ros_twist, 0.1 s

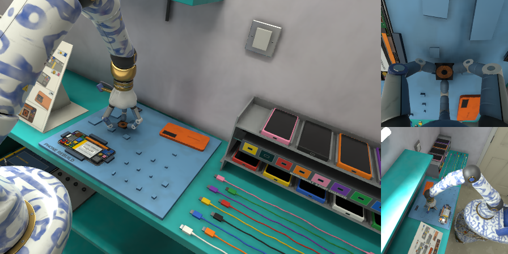R 533 82 837, 1 0 -100, 91 -42 1, 36, tips 0 -27 133, 22 13 132, -22 13 132. Base. Camera -34 -390 1375, 76 30 -57, 47 -87 17

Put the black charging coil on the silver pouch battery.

twist: {linear: {x: -0.230, y: 0.018, z: 0.001}, angular: {x: 0.00, y: -0.03, z: -0.11}}
gripper: {position: 0.022}
thumb: {thumb_x: 0.000, thumb_y: 0.000, thumb_z: 0.000}
index: {index_x: 0.000, index_y: 0.000, index_z: 0.000}
middle: {middle_x: 0.000, middle_y: 0.000, middle_z: 0.000}
cmd_vel: {linear: {x: 0.000, y: 0.000}, angular: {z: 0.00}}
